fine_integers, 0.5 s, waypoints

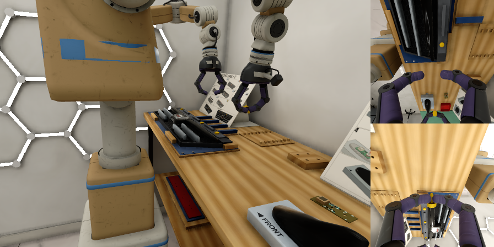R 369 -103 189, 0 21 -98, -100 -1 0, 1, tips 0 -10 129, 0 8 131. L 363 141 205, 0 -21 -98, 100 2 0, 30, tips 0 23 130, 0 -23 131. Base. Camera -7 -637 328, 31 91 -27, 95 -31 3
36854,-10333,18891,-21208,20943,2272,129,0,-1019,12944,0,770,13068,36335,14063,20484,20907,21293,-2259,2964,0,2329,13044,0,-2295,13068,0,0,0

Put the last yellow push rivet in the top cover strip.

36620,-3320,18444,-19744,19489,4759,0,0,-619,12678,0,20,12569,36362,6696,21615,19407,19752,-4678,2993,0,2312,13038,0,-2323,12990,-3,-8,-3
